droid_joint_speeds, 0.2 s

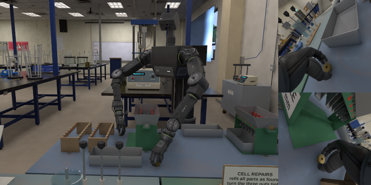R joints 56 29 -108 77 68 -13 -25, 468 -60 20, 19 -3 -98, 20 98 1, 30, tips 13 19 104, 20 62 105, 5 62 105, -8 34 55, -18 33 49. L joints 54 46 -103 52 49 -10 53, 557 409 20, 0 0 -100, -100 -6 0, 33, tips 12 -17 104, 20 -62 105, 5 -62 105, -8 -34 55, -18 -33 50. Torso joints 912. Base. Camera 1283 1168 562, -61 -77 -17, -78 62 1

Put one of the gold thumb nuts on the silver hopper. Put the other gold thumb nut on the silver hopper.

[-0.01, -0.01, -0.01, -0.02, 0.02, 0.02, -0.02, 0.71, 0.000, 0.012, -0.003, 0.001, -0.013, -0.003, 0.001, -0.014, -0.002, 0.000, 0.000, 0.000, 0.000, 0.000, 0.000, 0.00, -0.01, -0.01, -0.03, 0.03, 0.02, -0.02, 0.69, 0.000, -0.006, 0.000, 0.000, 0.010, 0.000, 0.000, 0.010, 0.000, 0.000, 0.000, 0.000, 0.000, 0.000, 0.000, 0.000, 0.000, 0.000, 0.00]
